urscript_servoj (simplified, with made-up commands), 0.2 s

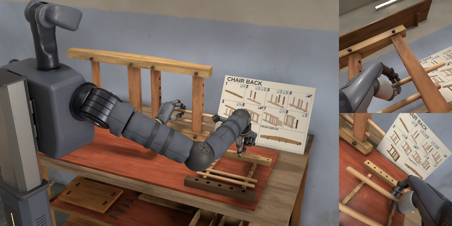R joints 42 52 -38 75 65 -58 -7, 621 -405 100, -5 -1 -100, 96 27 -5, 9, tips 15 34 124, 24 58 125, 7 58 125, -10 43 56, -22 42 51. L joints 50 2 -90 63 -60 -75 121, 672 -61 164, 94 -6 -33, -34 -9 -94, 9, tips 15 -35 124, 24 -60 125, 6 -59 125, -10 -42 57, -22 -42 51. Torso joints 686. Base. Camera -703 -1148 1000, 69 58 -43, 64 -77 -1
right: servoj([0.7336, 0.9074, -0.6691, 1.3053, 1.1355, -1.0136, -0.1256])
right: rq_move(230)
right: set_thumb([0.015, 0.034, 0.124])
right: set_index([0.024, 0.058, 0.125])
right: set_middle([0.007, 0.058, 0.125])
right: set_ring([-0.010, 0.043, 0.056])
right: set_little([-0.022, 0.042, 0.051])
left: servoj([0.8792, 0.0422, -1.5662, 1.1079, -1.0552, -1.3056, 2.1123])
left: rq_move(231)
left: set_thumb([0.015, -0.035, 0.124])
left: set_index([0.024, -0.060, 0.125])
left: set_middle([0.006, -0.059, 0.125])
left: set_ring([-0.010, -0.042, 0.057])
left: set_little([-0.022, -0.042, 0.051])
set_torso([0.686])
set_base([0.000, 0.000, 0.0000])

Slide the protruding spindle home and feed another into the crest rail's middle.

right: servoj([0.7411, 0.8798, -0.6320, 1.3259, 1.1183, -0.9176, -0.1120])
right: rq_move(255)
right: set_thumb([0.016, 0.045, 0.121])
right: set_index([0.023, 0.053, 0.124])
right: set_middle([0.006, 0.053, 0.123])
right: set_little([-0.021, 0.041, 0.051])
left: servoj([0.8734, 0.0881, -1.5629, 1.1664, -1.0592, -1.3126, 2.1004])
left: rq_move(255)
left: set_thumb([0.016, -0.046, 0.121])
left: set_index([0.023, -0.054, 0.123])
left: set_middle([0.006, -0.054, 0.123])
left: set_ring([-0.011, -0.042, 0.057])
left: set_little([-0.021, -0.042, 0.051])
set_base([0.000, 0.000, -0.0003])
